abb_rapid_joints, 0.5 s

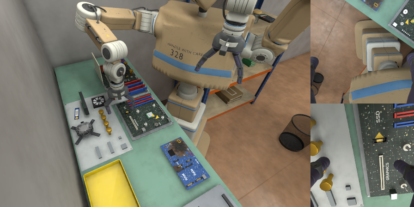R joints 111 28 -115 108 -69 11 34, 377 -220 72, 0 1 -100, -70 71 1, 95, tips 0 -56 146, 0 55 146. L joints 161 17 -111 109 -69 62 -89, 279 153 352, 0 0 -100, 0 -100 0, 126, tips 0 75 146, 0 -74 147. Torso joints 458. Base. Camera 846 180 719, -64 -30 -71, -45 89 3
T_ROB_R: MoveAbsJ [110.6,27.7,-115.1,108.3,-69.4,10.9,34.2], vmax, fine, tool0;
T_ROB_R: g_MoveTo 94.9;
T_ROB_R: Set_thumb [0.0,-56.1,145.5];
T_ROB_R: Set_index [0.0,55.3,146.4];
T_ROB_L: MoveAbsJ [160.9,17.0,-111.1,108.6,-69.3,62.4,-89.4], vmax, fine, tool0;
T_ROB_L: g_MoveTo 126.1;
T_ROB_L: Set_thumb [0.0,74.6,146.0];
T_ROB_L: Set_index [0.0,-74.0,146.6];
Set_torso [458.2];
Set_base [0.0,0.0,0.0];

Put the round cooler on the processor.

T_ROB_R: MoveAbsJ [110.7,27.8,-119.3,93.1,-69.0,15.1,15.8], vmax, fine, tool0;
T_ROB_R: g_MoveTo 95.4;
T_ROB_R: Set_thumb [0.0,-56.0,145.6];
T_ROB_R: Set_index [0.0,56.6,146.5];
T_ROB_L: MoveAbsJ [161.0,17.0,-111.1,108.5,-69.3,62.4,-89.4], vmax, fine, tool0;
